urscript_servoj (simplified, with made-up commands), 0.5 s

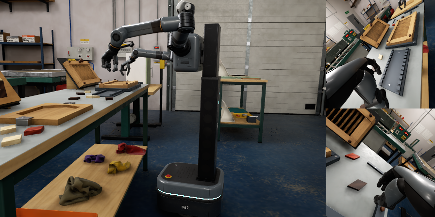R joints 48 64 -37 76 73 -59 5, 706 -410 945, 0 0 -100, 98 19 0, 22, tips 17 27 124, 25 66 124, 6 66 125, -13 41 66. L joints 91 136 -99 123 123 -50 -36, 401 478 995, 0 0 -100, -87 50 0, 26, tips 17 -17 108, 27 -75 109, 6 -43 74, -13 -41 66. Torso joints 618. Base. Camera -316 1897 1051, 27 -95 -17, -96 -28 2
right: servoj([0.8327, 1.1234, -0.6412, 1.3270, 1.2666, -1.0371, 0.0838])
right: rq_move(196)
right: set_thumb([0.017, 0.027, 0.124])
right: set_index([0.025, 0.066, 0.124])
right: set_middle([0.006, 0.066, 0.125])
right: set_ring([-0.013, 0.041, 0.066])
left: servoj([1.5850, 2.3658, -1.7349, 2.1521, 2.1489, -0.8672, -0.6313])
left: rq_move(187)
left: set_thumb([0.017, -0.017, 0.108])
left: set_index([0.027, -0.075, 0.109])
left: set_middle([0.006, -0.043, 0.074])
left: set_ring([-0.013, -0.041, 0.066])
set_torso([0.618])
set_base([0.000, 0.000, 0.0000])

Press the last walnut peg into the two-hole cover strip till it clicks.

right: servoj([0.8443, 1.0784, -0.6176, 1.0877, 1.3471, -0.9965, -0.1573])
right: rq_move(195)
right: set_index([0.025, 0.067, 0.125])
set_base([0.000, 0.000, 0.0004])
